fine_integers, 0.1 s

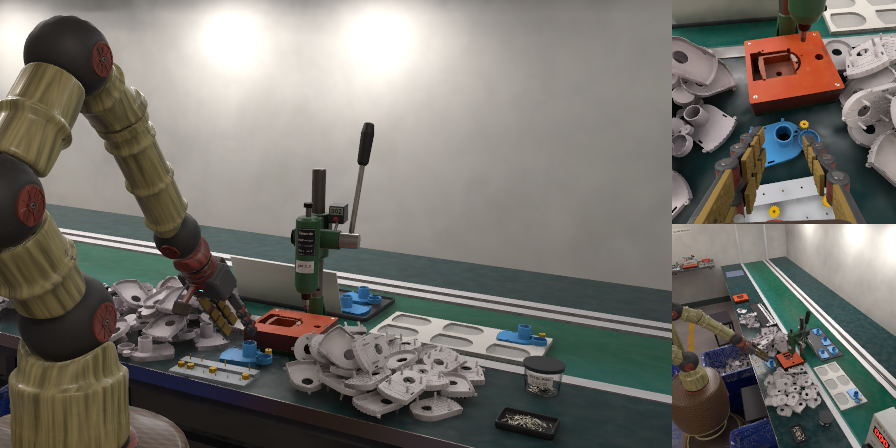R 519 36 91, 64 -5 -77, -7 -100 1, 44. Base. Camera -725 -763 596, 89 42 -20, 43 -90 3
51858,3614,9119,29255,-960,10610,4444,0,0,0

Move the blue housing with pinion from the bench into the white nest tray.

52935,3601,7477,29252,-962,10617,4446,-15,3,1
